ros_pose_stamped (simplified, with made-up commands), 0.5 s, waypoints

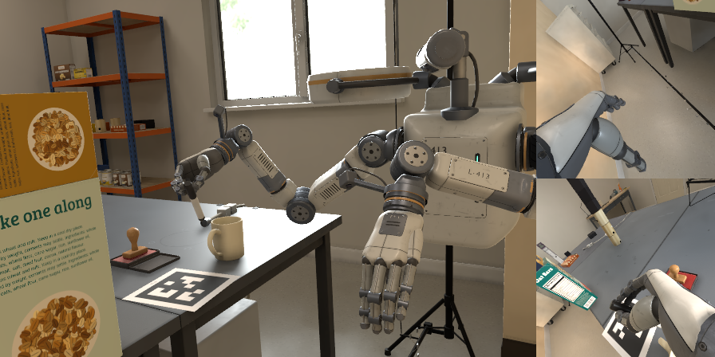R 381 -520 944, 76 46 -45, 45 -88 -15, 14, tips 15 30 124, 24 58 126, 7 61 125, -10 43 56, -22 42 51. L 531 -16 821, 0 0 -100, -100 0 0, 96, tips 15 12 123, 21 -106 124, 4 -106 125, -13 -107 122, -28 -104 102. Camera 1153 202 1136, -82 -54 -17, -54 84 -7
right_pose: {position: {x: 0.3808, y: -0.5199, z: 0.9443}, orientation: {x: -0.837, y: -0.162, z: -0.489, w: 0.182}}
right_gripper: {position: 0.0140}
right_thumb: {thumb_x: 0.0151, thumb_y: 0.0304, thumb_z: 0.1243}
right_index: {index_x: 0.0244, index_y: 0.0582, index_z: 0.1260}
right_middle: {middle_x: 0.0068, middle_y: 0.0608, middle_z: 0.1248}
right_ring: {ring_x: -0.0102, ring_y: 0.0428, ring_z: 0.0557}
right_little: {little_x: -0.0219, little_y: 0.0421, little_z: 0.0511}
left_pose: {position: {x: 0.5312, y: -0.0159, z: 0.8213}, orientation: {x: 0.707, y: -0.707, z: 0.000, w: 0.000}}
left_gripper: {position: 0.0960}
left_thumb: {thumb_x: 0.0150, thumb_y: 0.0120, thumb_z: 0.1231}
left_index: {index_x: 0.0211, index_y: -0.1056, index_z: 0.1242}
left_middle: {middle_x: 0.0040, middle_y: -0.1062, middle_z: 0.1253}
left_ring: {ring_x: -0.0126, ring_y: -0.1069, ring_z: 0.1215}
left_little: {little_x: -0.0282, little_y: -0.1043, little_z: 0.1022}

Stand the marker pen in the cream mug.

right_pose: {position: {x: 0.2806, y: -0.5060, z: 0.9684}, orientation: {x: -0.648, y: -0.248, z: -0.666, w: 0.272}}
right_gripper: {position: 0.0000}
right_thumb: {thumb_x: 0.0185, thumb_y: 0.0515, thumb_z: 0.1172}
right_index: {index_x: 0.0218, index_y: 0.0461, index_z: 0.1216}
right_middle: {middle_x: 0.0060, middle_y: 0.0521, middle_z: 0.1209}
right_ring: {ring_x: -0.0106, ring_y: 0.0423, ring_z: 0.0563}
right_little: {little_x: -0.0215, little_y: 0.0421, little_z: 0.0511}
left_pose: {position: {x: 0.5313, y: -0.0158, z: 0.8213}, orientation: {x: 0.708, y: -0.707, z: 0.000, w: 0.000}}
